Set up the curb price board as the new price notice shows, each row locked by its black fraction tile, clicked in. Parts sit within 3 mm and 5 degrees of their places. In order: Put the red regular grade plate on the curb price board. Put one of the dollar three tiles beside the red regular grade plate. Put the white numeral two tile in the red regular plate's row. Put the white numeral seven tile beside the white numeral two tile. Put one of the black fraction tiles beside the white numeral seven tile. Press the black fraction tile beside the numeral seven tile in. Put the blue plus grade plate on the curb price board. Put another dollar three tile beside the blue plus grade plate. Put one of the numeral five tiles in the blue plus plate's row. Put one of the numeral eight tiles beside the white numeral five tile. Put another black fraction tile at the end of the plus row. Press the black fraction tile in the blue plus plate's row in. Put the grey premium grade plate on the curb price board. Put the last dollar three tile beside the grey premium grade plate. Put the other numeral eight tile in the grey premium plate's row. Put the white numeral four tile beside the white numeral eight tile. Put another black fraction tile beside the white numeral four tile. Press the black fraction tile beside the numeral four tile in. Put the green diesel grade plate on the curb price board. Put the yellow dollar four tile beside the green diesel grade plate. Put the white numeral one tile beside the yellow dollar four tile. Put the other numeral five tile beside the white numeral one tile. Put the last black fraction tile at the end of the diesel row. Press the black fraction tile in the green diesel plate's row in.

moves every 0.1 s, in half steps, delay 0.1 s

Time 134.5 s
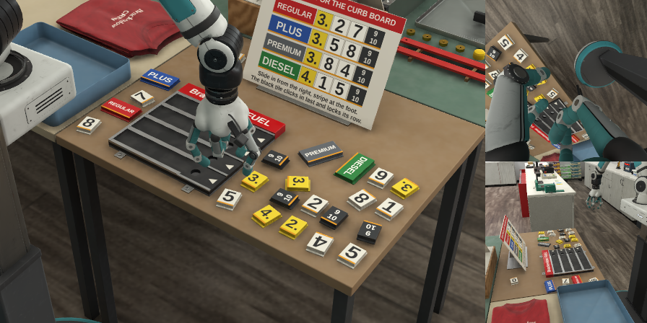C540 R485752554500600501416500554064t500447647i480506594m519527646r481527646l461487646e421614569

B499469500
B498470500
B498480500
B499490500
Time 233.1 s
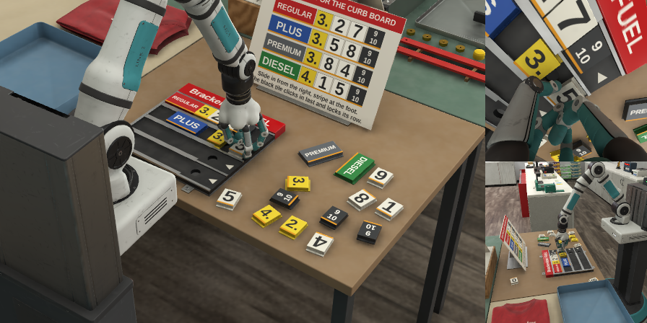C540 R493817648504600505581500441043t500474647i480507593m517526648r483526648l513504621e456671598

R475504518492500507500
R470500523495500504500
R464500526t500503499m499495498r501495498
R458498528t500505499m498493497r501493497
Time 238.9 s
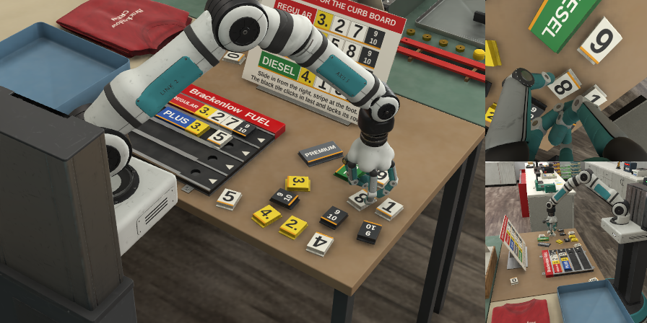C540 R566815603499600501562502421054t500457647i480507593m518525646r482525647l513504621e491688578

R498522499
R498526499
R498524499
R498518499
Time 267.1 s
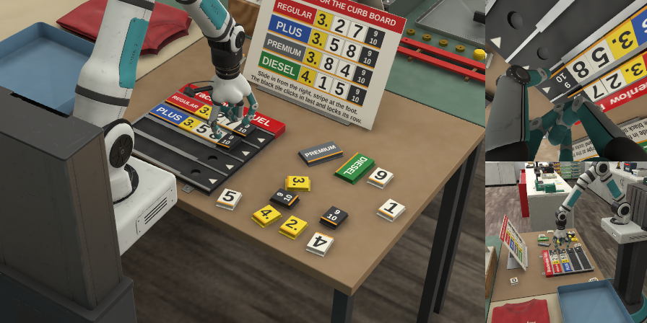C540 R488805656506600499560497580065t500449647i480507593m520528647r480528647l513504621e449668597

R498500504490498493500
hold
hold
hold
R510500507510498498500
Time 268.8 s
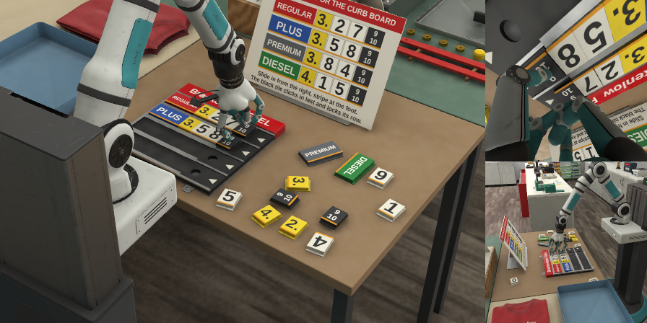C540 R494812663512598516558480579064t500450647i480507593m520528647r480528647l513504621e453670599

R535502471t500501499
R533500472t500501499
R524498481
R512492490t500498501
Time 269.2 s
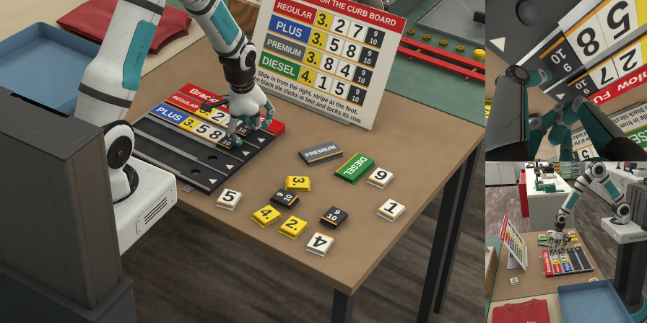C540 R500812658512598516558480579063t500451645i480507593m520528647r480528647l513504621e455670597

R505486496
R501476498
R501468498
R499468497
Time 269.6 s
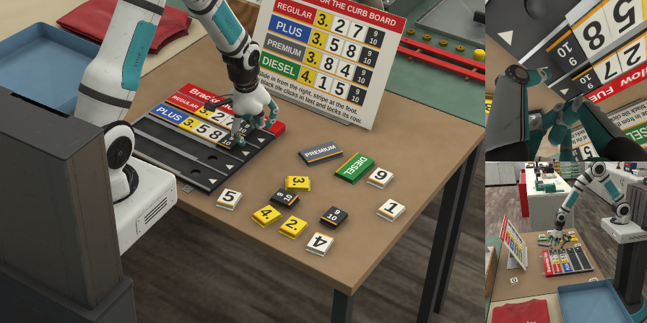C540 R502809657513598517558479579065t500449646i480507593m520528647r480528647l513504621e454668595

R499474497
R499486497
hold
R501498498
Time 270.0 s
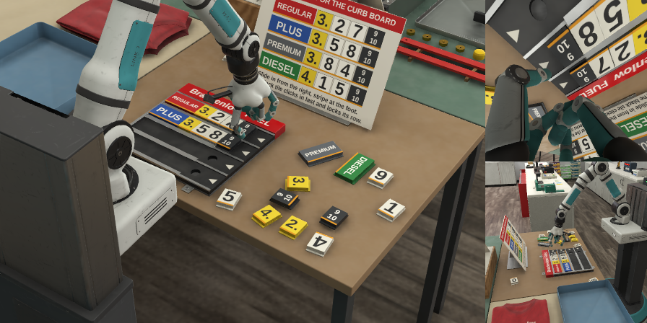C540 R501804657513598516558479579065t500449646i480507593m520528647r480528647l513504621e453667593

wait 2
R498498495497500501500
R492500489490500502500
R483502480481500502500
R478504473472500501500
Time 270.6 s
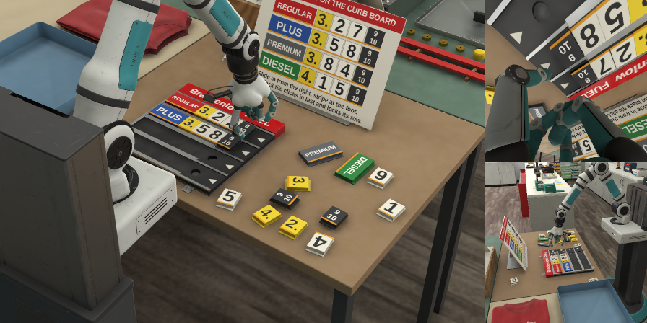C540 R500805656512599511558484580065t500449646i480507593m520528647r480528647l513504621e452667594

R480504474472502501500
R486504479478502502500
R492502489488500501500
hold
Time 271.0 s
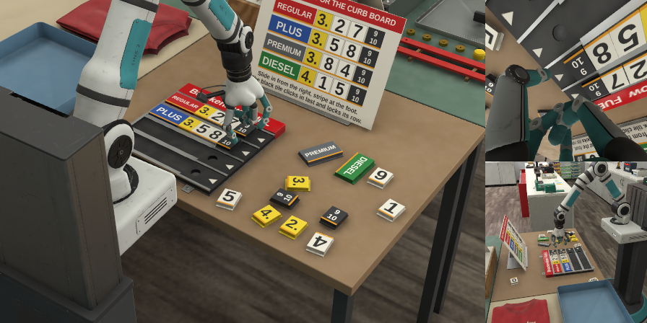C540 R497806651511599495559498581065t500449646i480507593m520528647r480528647l513504621e452668596

hold
hold
R496498500501500503500
R487498503502500505500
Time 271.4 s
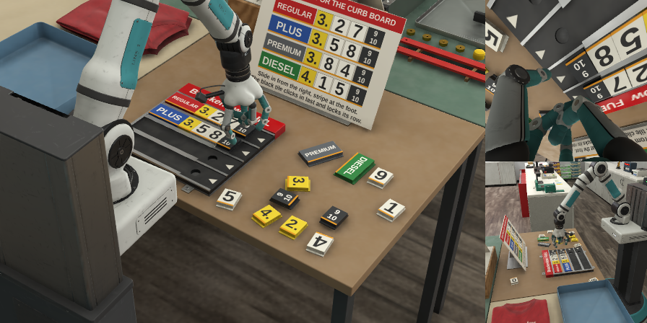C540 R496806651511599493559499581065t500449646i480507593m520528647r480528647l513504621e451669597

R475500509502500510500
R462500516503500515500
R464502517503500515500
R474502511503500511500
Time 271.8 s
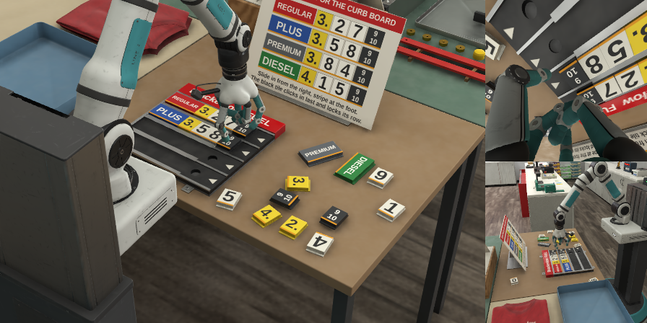C540 R490806654502600495559503581065t500449646i480507593m521528647r480528647l513504621e451669598

R487502504501500507500
hold
hold
hold
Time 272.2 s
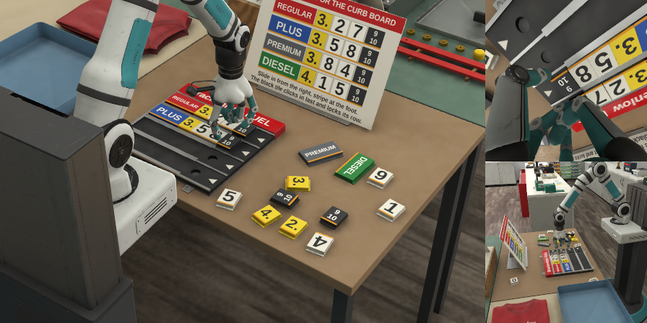C540 R487807655498600495559505581065t500449646i480507593m521528647r480528647l513504621e451670599

R506500505509500496500
R514504516516502490500
R518506525521502486500
R521506529523500485500
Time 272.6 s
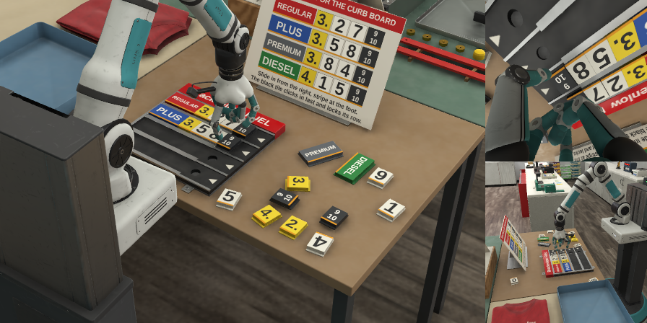C540 R489808658503600503559496580065t500449646i480507593m521528647r480528647l513504621e451669598

R519508524521500486500
R516510517517502489500
R507512508
R502512501
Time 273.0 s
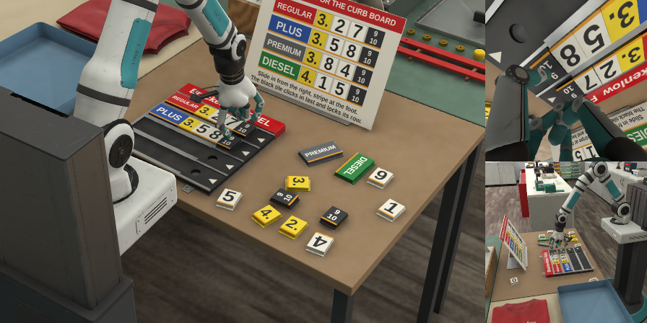C540 R493810663512598516559480578065t500449646i480507593m521528647r480528647l513504621e451670599

R501512498
R501512498
R501512498
R501516498
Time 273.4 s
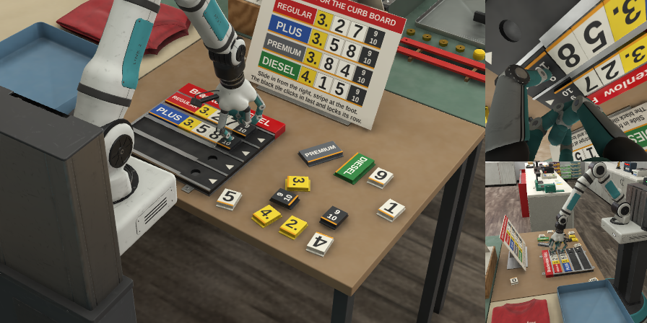C540 R493812664512598516559480578064t500450646i480507593m521528647r480528647l513504621e452671600

R501522498t500500502
R501526498t500500502
Rt500499503
Rt500497504
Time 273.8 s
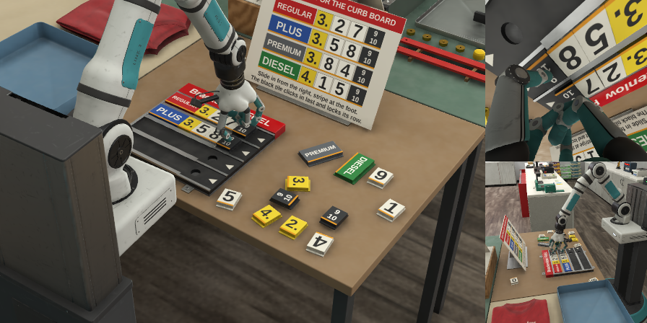C540 R492813663510598514559482579062t500453645i480507593m521528647r480528647l513504621e453672601

Rt500494504
Rt500491504
Rt500489503
R504518502t500488502
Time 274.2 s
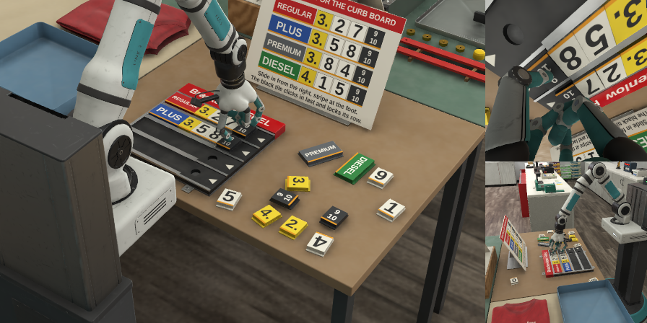C540 R493813663510599514559483579062t500453647i480507593m521528647r480528647l513504621e453672601

R503510499t500487501
R503500499507498495500t500487500
R507488495505496496500t500490500
R531480489500484496500t500494499
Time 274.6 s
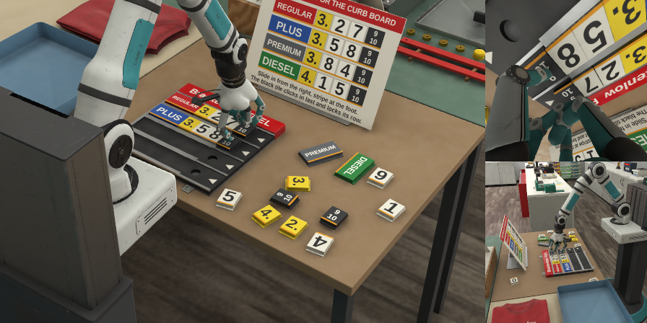C540 R493812664511598515558482579066t500447647i480507593m521528647r480528647l513504621e453671600

R559476486496468495500t500504499
R590480483490450497500t500507500
R609486480485438499500t500507501
R624492479484432501500
